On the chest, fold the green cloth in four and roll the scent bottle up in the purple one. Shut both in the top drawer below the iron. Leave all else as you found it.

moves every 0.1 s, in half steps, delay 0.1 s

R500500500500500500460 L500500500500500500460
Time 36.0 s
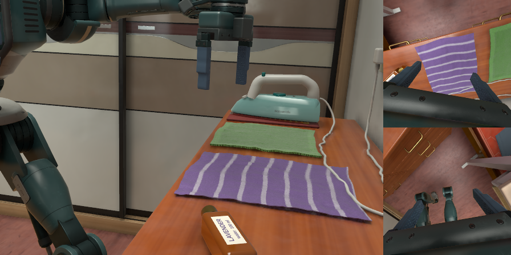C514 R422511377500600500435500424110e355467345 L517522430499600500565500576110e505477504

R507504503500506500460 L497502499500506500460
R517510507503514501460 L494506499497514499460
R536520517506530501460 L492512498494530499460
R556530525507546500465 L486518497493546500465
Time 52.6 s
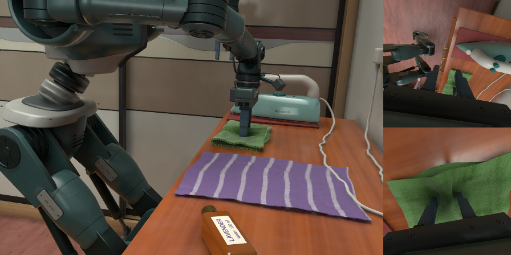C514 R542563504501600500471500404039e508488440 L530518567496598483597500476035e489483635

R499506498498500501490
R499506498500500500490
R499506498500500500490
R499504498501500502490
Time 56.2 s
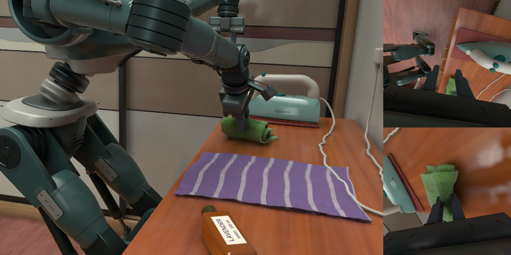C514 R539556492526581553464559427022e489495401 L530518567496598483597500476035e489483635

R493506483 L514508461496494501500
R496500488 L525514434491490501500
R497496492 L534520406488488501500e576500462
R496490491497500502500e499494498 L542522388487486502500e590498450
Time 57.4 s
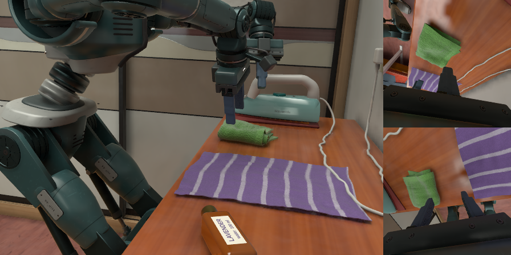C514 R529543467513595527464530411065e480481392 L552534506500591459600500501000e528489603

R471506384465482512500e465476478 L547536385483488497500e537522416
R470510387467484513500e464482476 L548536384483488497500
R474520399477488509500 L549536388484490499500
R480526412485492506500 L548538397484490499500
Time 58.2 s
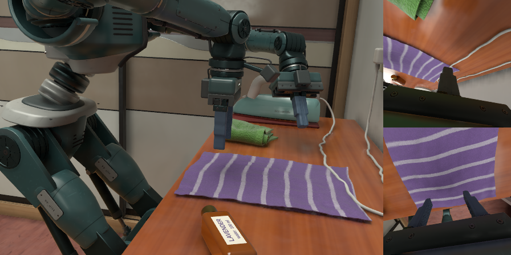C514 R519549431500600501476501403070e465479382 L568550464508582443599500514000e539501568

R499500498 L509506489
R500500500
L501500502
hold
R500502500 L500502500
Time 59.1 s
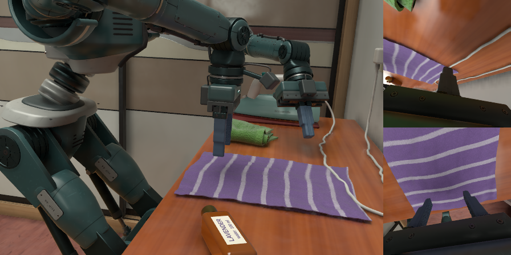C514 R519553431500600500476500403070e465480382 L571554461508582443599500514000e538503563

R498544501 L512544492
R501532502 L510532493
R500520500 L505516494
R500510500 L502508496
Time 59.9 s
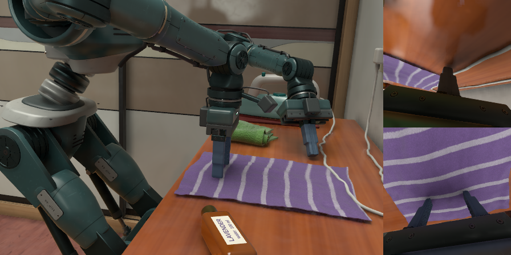C514 R519563431500600500476500403070e466485382 L573564458508582443599500514000e537509558

R500506500 L501506497
R500506500 L501506497
R500506500 L499506496
R500506500
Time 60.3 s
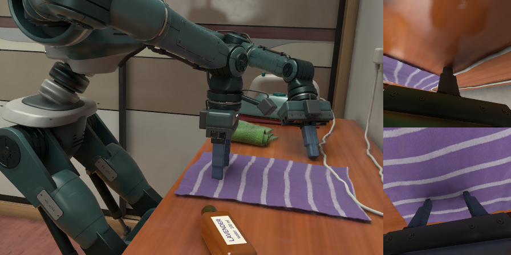C514 R519564431500600500476500403070e466485383 L573564458509582443599500514000e536509557

hold
hold
R500506500500500500500 L502504496
R500506500498500501500 L505504497
R496506501 L511502495
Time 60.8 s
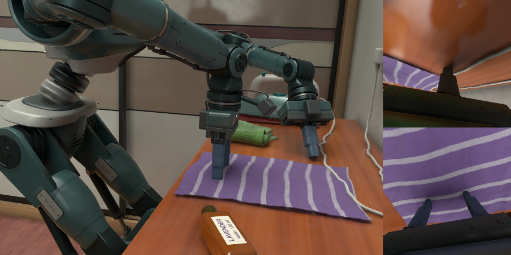C514 R519564431500600499476499403070e467486383 L573564457509582443599500514000e536509556

R488506501498500501500 L518500495
R476506504 L527500493500500500500
R466506507 L529500492
R460506508 L525500495
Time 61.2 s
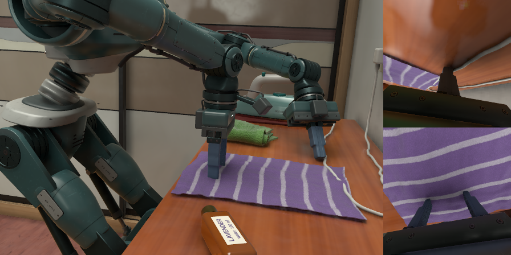C514 R517564432500600499476499403070e466486382 L577564456508582443599500514000e536509553

R457506508 L518500495
R459506507 L510500498
R463504506
R472498505
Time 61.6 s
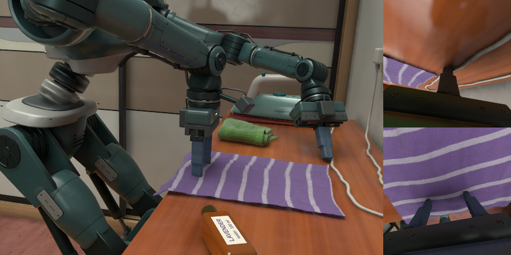C514 R509564433501600499476499403070e462486381 L581564455508582443599500514000e536509550

R485490503 L498496501
R496468501 L492488506
R499448496502502499500 L485480510500500500540
R501440477503508501500 L476470514500498500540
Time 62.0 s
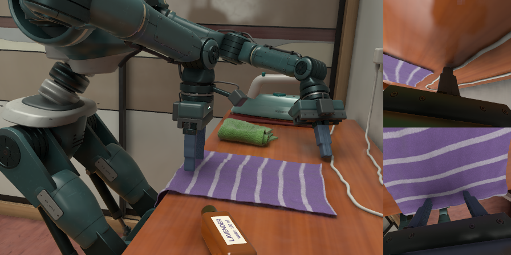C514 R506560434500600499476499403070e460485380 L579563456508582443599500514000e536508551

R505442455503518501500 L468462517500494500540
R511452432500530500500 L460456520500488500500
R512462412500538500500 L459456521498482501500e508470550
R514466400500540500500e445490487 L457456522498480501500e506472544
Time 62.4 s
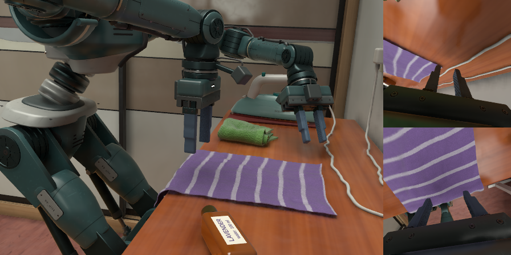C514 R507549423500600500460500408070e451481377 L573555460512582444598500520034e538505560

R513468396500542500500e453490491 L457458522500480500500e503476539
R515472395498544501500 L465464519500482500500e502480528
R516476397498544501505 L474474515501486502500
R518484393497546499500 L484486509
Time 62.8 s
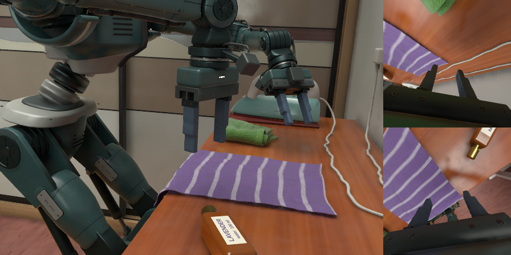C514 R510542401500600500434500425071e441480375 L565546465520582446594499534042e539500568

R520494389494550499500 L492492503500498500500
R521504383494554499500
R522508385494552499500
R521514393496548501500
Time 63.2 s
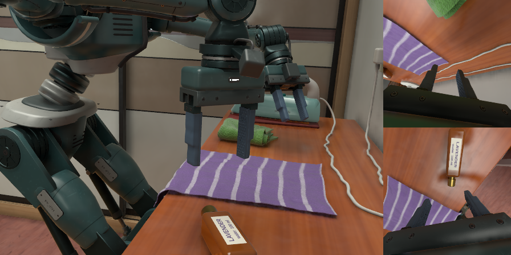C514 R513541377500600498411499454075e438480374 L563545466521582447593500536042e539499570

R516520404496540501500e529498504
R510532423496526501500
R502538443496514498500
R497536463
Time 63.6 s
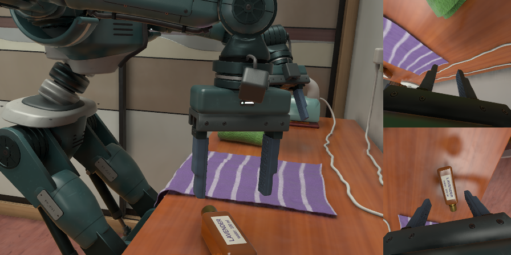C514 R516546359498600496402498478075e443481375 L563545466521582446593500536042e539499570

R495526479
R499512491
hold
R500500500
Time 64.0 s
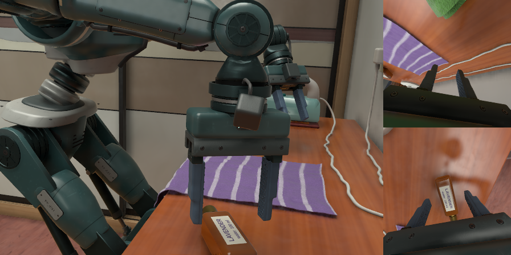C514 R515550355499600496402498479075e444482375 L563545465521582446593500536042e539499570

hold
R501502502500500500495
R502506506
R502512513503500501500
R503524518506500498500
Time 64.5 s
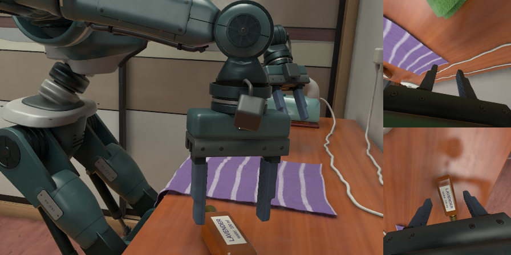C514 R515551355499600496402498479070e444483375 L563545465521582446593500536042e539499570

R503536518506500498500
R502544513504500499500
R502542506502500499460
R501530504500500500460
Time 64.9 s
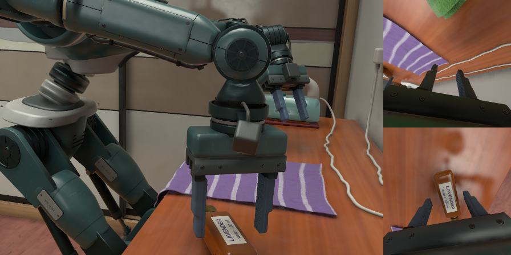C514 R516558359500600499402500479070e445485375 L563545465521582446593500536042e539499570

R499518503500500500460
R499508503500500500460
R501502502500500500460
R502500503500500500460
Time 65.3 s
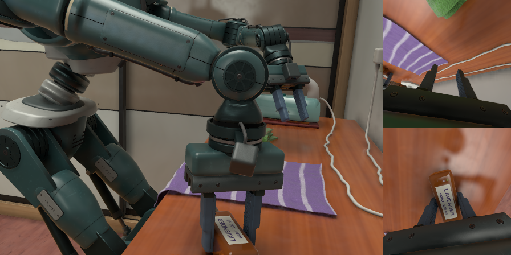C514 R515562359500600499402500479040e445486375 L563545465521582446593500536042e539499570

hold
hold
R504498502
R502486503
R503472505
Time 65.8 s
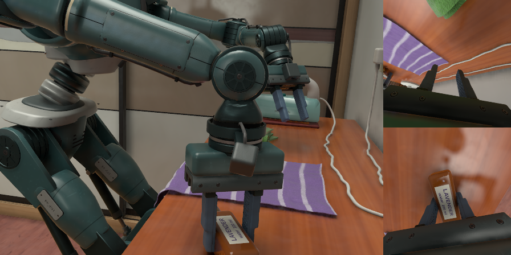C514 R516562359500600499402500479040e445486375 L563545465521582446593500536042e539499570

R504454509
R504446517
R504454517
R504468512
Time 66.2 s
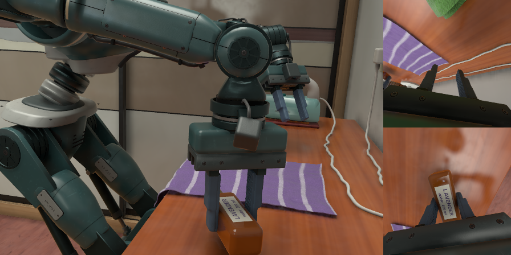C514 R516555361500600499402500479040e444484375 L563545465521582447593500536042e539499570

R502484506
hold
hold
hold
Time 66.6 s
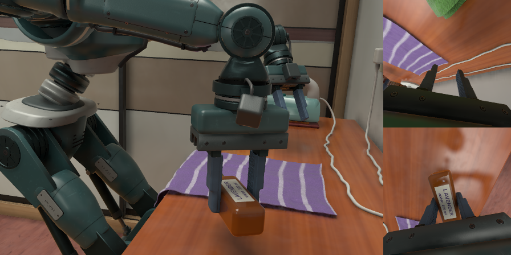C514 R517551363500600499402500479040e444483375 L563545465521582447593500536042e539499570

R501498516500504500500
R503500537500508500500
R505500567500514500500e501490502
R508500592502520499500
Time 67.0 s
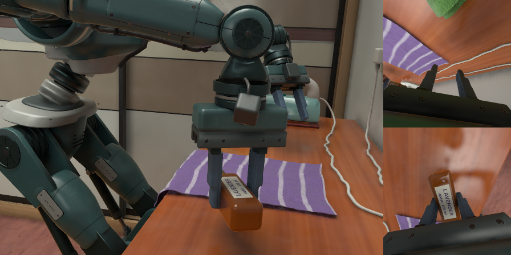C514 R517551368500600499401500483040e444483375 L563545465521582447593500536042e539499570

R511500607502522499500
R511502611500524500500
R511502614500524500500
R510500612502524499500
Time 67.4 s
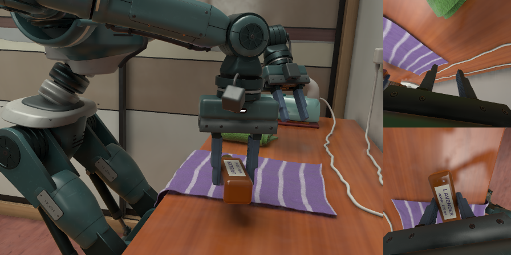C514 R520552390500600499400500500040e447482376 L563545465521582447593500536042e539499570

R509502615502526499500e546492514
R510504612501526502500
R508506604501522502500 L500500500
R507512588502520499500
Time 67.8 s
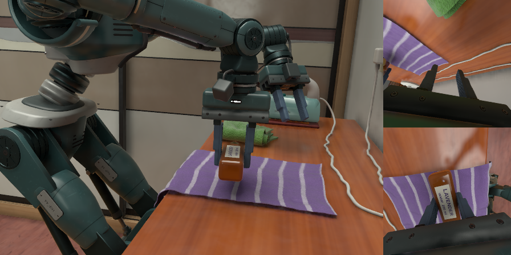C514 R522553414499600499402500517040e457481378 L563545465521582447593500536042e539499570

R505524557502514499500
R504532531
R501532512500502500500
R499524503
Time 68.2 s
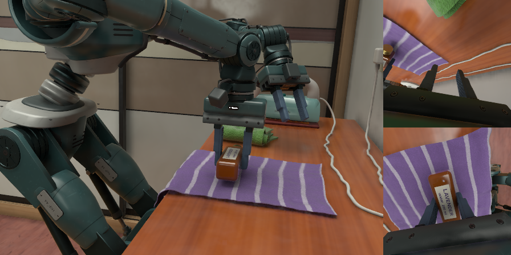C514 R524559425500600500403500525040e465483382 L563545465521582447593500536042e539499570

R500512500
R500504500500500500525
hold
R499496503
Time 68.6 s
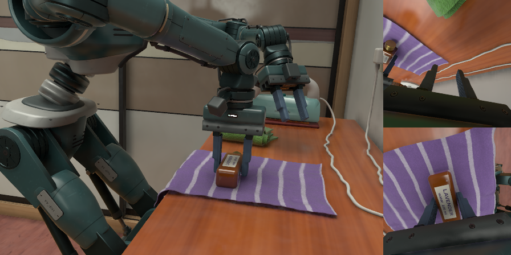C514 R524562425500600500403500526047e466485382 L563545465521582446593500536042e539499570

R501494502
R501488502
R500470500
R499450498500498500477
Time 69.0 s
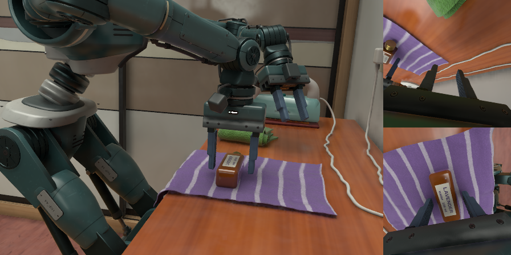C514 R524560425500600500403500526065e466484382 L563545465521582446593500536042e539499570

R502438492500490500500e491472497
R503440486501478502500e487472495
R507454478502462503500e491482497
R511472473504448502500e494490499
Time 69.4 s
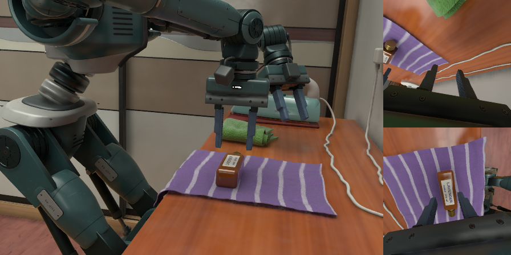C514 R524548423500600500401500515042e464479381 L563545465521582446593500536042e539498570

R513482469504440502500 L499500498498498501500
R512486468504436502500 L498498494498496501500
R513486466504434502500 L495500486500492500500
R513488466504434502500 L492500474499486498500
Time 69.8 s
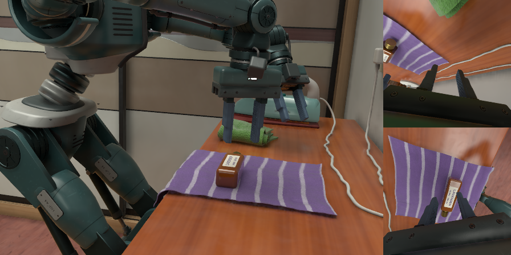C514 R526544417497600503404498471042e462478381 L563545465521582446593500537042e539499569

R513486466504434502500 L488500465496480498500
R512486468502434503500 L486500459496476498500
R512486468502434503500 L485500457496474498500
R513486466504434502500 L485500457497474499500
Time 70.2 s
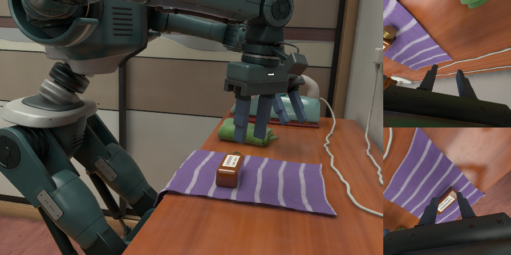C514 R529540410494600503429498430042e462478381 L560545457531580449586500551042e539500563

R512488468504436502500 L486500459497474499500
R511488470504442502500e508492504 L488500462498476497500e495500447
R508490477501456502500 L490500471499482498500e495498462
R507492485501470502500 L494500480499488498500e496498473
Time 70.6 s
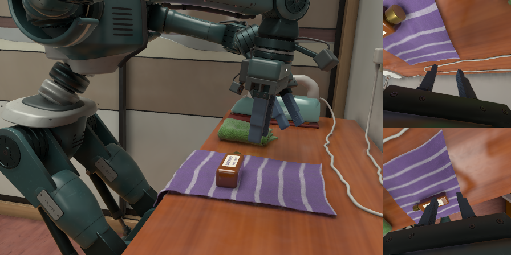C514 R531538403491599503465500406042e464478382 L557545449540579454576500565042e538501551

R503498493500484500500
hold
R499500498500500500500 L500498500
hold
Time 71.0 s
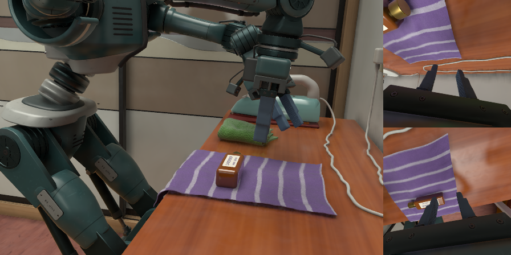C514 R532537402490599503475500403042e464477382 L557545447542579455573500568042e538501548

R500500500
R501502502 L500502500
R507510500498500497500 L503508498
R516522499497500492500 L507516493
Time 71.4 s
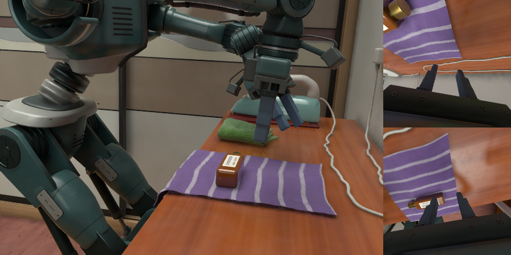C514 R532537402490599503474500403042e465477382 L557545447542579455573500568042e538501548

R528536498497500485500 L513524486
R540546494495500479500 L516532484
R547550494495500475500 L520536484
R553552495493500473500 L519538482
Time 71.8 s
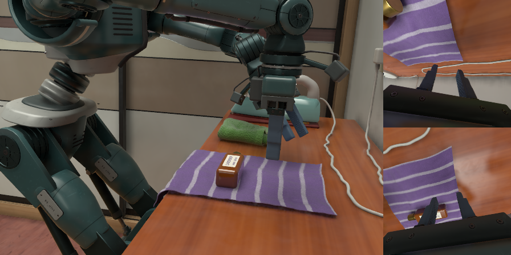C514 R539546401502600499474500403042e465480382 L559551444542579455573500568042e537503545

R553552495493500473500 L519538482
R551552494493500473500 L517538483
R551550494493500473500 L517538483
R550548495495500475500 L517534483
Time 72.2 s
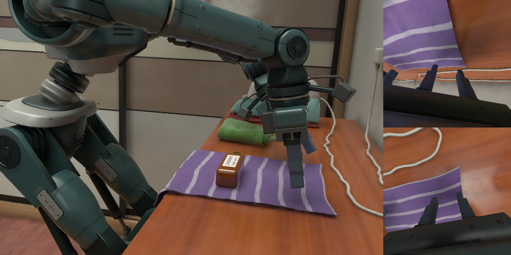C514 R549557399521598494474500403042e467485383 L563559440542579455573500568042e534507541

R539538497496500481500 L515528487
R527526496496500488500 L510522490
R513516498498500494500 L508512494
R506512498 L505508497
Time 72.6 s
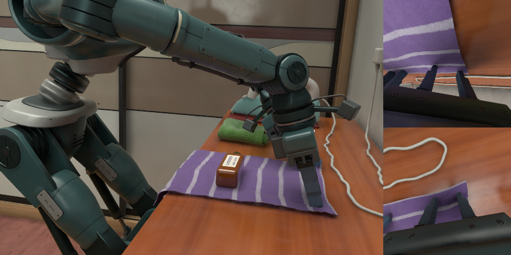C514 R557563399533594491474500403042e470490385 L566564438542578455573500568042e532510537

L503508498
L503508498
R497510499
L502510499
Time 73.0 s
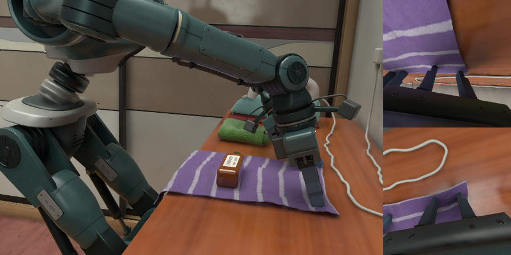C514 R557563399533594491474500403042e470490385 L566564437543578455573500568042e532510536

L502510499
hold
R500512500
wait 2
L498512501
R500512500501500502490 L497512502501500502490
R502512503503498501490 L494514502501500502490
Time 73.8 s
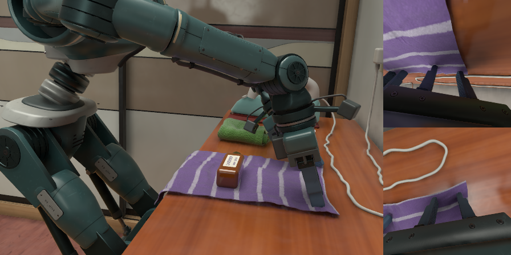C514 R557563399533594491474500403042e470490385 L567564437543578454573500568042e532510536

R503512505503498501490 L491514501502500503490
R503512508501500502490 L490514500
R502512510501500502490 L491516497502500503490
R500512510501500502490 L492516496501500502490
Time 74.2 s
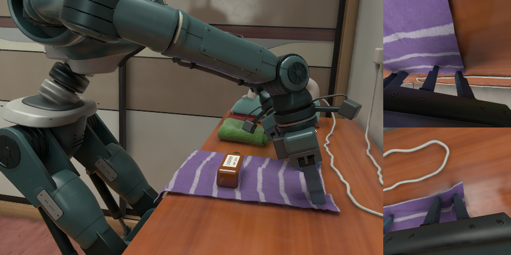C514 R558563399534594491474500403023e471490385 L565564437543578454573500568032e532510536

R500512510501500502490 L491516494502500503490
R500512507501500502493 L492516496502500503490
R501512509501500502494 L491516494502500503490
R500514507 L492516496502498503493
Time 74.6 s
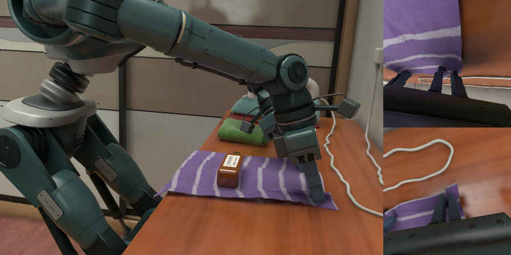C514 R559563401534594491475500403005e471490386 L564564436543578454573500568013e531511535

R500512510 L491514494502498503494
R495508511 L488510496
R491500511 L484502499
R481484511501500502495 L478488500
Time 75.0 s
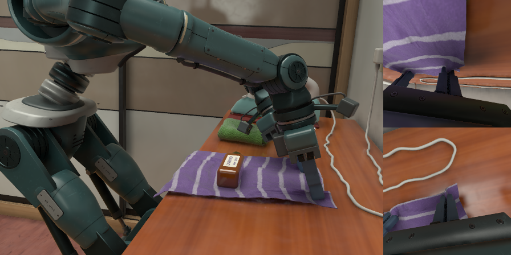C514 R559563403534594491474500403003e472490386 L562564435543578455573500569003e531511534

R472466509 L473472504
R469454507 L473458507
R471456508 L474458508
R477468506 L482468505
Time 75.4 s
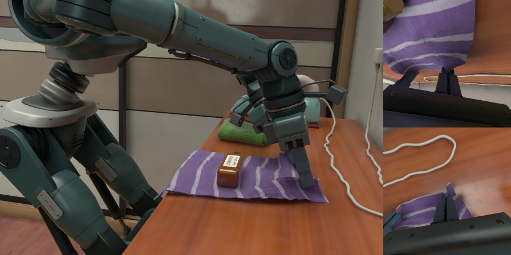C514 R554557405534594491474500403002e468487383 L557559435542579455573500568003e532509536

R485480503 L487480502
R492492503 L493492500
hold
L500500500
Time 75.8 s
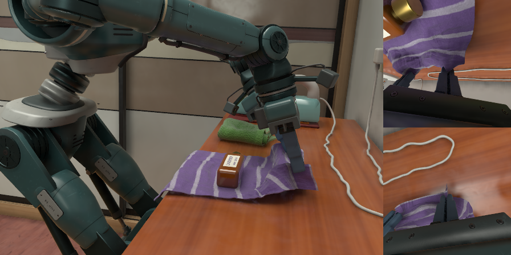C514 R550553406534594491474500403002e464485382 L554554436542579455573500568003e533507537

hold
R498500501 L498500501
R490494502 L492494503e503492505
R476486504 L479486505e506488508
R456474511 L462474509
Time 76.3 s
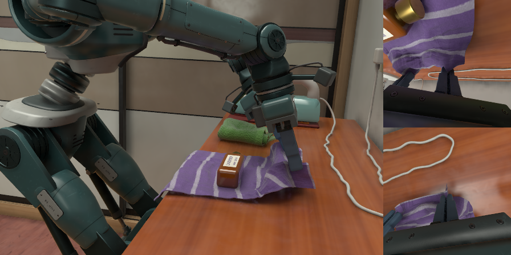C514 R549552406533594491474500403002e464485381 L553553437542579455573500569003e533507537

R440464515 L449466514500500500500
R429464517 L440464515
R426472520 L434472517
R423488522 L431486516
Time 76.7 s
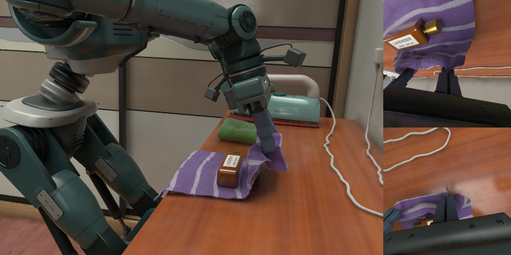C514 R536545410534594491474500403002e455483378 L542546440542579455573500568003e534505539

R422500520 L433500515e499504498
R425512518e452500490 L434514514e497508495
R431522516501500502500 L435524516e494516495
R439532518 L441532514e491522494
